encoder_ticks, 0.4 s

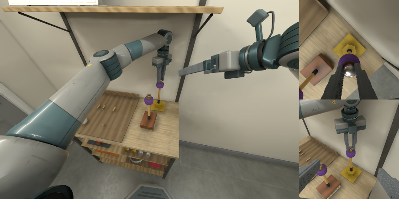R joints 83 48 -43 140 -105 89 62, 538 -139 1302, 67 45 -59, 47 -87 -14, 128. L joints 95 2 -82 49 -92 99 95, 753 -3 1119, 0 0 -100, 73 -68 0, 25. Torso joints 775. Base. Camera 139 7 1505, 72 8 -69, 11 -99 0
2996,2590,1556,3641,849,3063,2757,128,3124,2069,1113,2606,1000,3174,3123,25,775,0,0,2048

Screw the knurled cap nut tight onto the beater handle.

2996,2590,1556,3641,849,3063,2757,128,3125,2065,1112,2598,1003,3177,3040,0,775,0,0,2048
